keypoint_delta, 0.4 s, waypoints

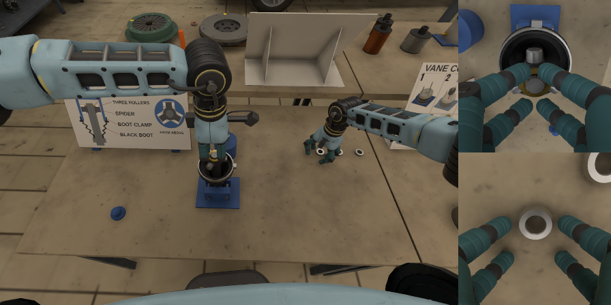R 324 646 427, 0 100 0, 71 0 -70, 38, tips 18 -27 132, 19 28 131, -19 27 131, -19 -28 131. L -35 416 282, 0 100 0, -1 0 -100, 5, tips 19 10 131, 19 -11 131, -19 -9 131, -19 9 131. Base. Head -4 56. Camera 661, 0 83 56, 100 0 0

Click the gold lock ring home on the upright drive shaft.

R501503500496500501503499495t500499501i500500500m500500500r500501500 L501501501500501505500501496t500494500i500506500m500505500r500495500 B500500500
